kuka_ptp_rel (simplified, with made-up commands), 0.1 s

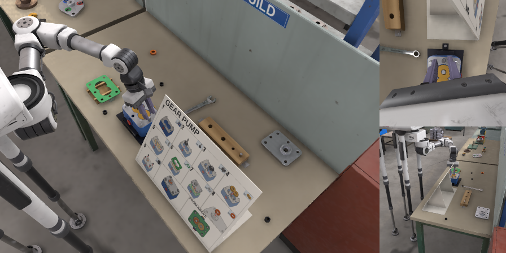R joints -73 91 87 140 84 71 9, 572 -55 117, 9 -33 -94, -97 -25 0, 24. Torso joints 668. Base. Camera 247 -644 998, 38 42 -82, 77 -63 3

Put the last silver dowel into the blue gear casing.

PTP_REL {A1 0.02, A2 0.12, A3 -0.37, A4 -0.03, A5 -0.35, A6 0.15, A7 -0.02}
